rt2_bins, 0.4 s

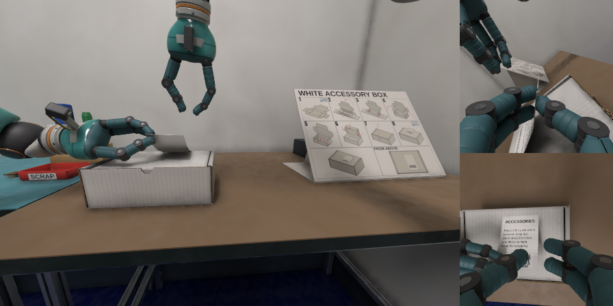R 545 88 997, 25 15 -96, 10 -99 -13, 16, tips 0 -17 145, 12 16 146, -12 16 146. L 509 171 928, 8 -100 1, -70 -6 -71, 0, tips 0 6 146, 12 -6 147, -12 -7 146. Base. Head 0 12. Camera 189 0 966, 98 0 -21, 0 -100 0

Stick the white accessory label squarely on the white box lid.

0 128 128 128 128 128 128 222 128 128 128 128 128 128 128 128 128 128 128 127 128 142 128 255 128 128 128 128 128 128 128 128 128 128 128 128 128 128
